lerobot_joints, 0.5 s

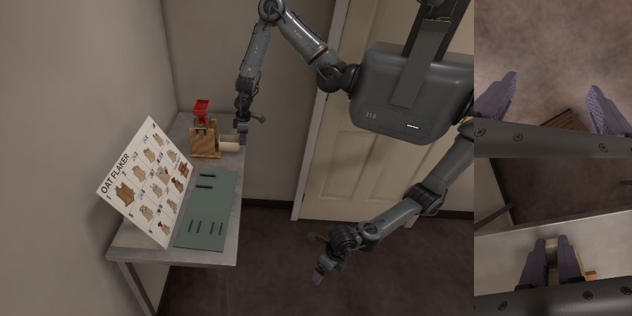R joints 3 129 -61 127 -25 7 166, 180 -557 914, 0 0 -100, 86 50 0, 17. L joints 14 -9 -25 76 -23 -90 121, 461 -9 715, 2 -4 -100, -95 30 -3, 94. Torso joints 414. Base. Camera 1033 -8 1623, -64 -44 -63, -57 82 0
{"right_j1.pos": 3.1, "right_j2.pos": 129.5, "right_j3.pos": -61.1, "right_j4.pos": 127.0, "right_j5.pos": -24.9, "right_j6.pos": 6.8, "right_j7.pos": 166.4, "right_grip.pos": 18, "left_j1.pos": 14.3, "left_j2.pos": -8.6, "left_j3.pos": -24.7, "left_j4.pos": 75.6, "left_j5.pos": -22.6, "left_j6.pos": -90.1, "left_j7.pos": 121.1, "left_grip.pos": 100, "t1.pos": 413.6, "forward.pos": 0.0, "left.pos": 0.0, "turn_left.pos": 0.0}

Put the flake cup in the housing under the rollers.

{"right_j1.pos": 2.5, "right_j2.pos": 128.3, "right_j3.pos": -60.6, "right_j4.pos": 125.6, "right_j5.pos": -25.0, "right_j6.pos": 6.6, "right_j7.pos": 166.1, "right_grip.pos": 10, "left_j1.pos": 14.3, "left_j2.pos": -8.6, "left_j3.pos": -24.7, "left_j4.pos": 75.6, "left_j5.pos": -22.6, "left_j6.pos": -90.0, "left_j7.pos": 121.1, "left_grip.pos": 100, "t1.pos": 413.7, "forward.pos": 0.0, "left.pos": 0.0, "turn_left.pos": 0.0}
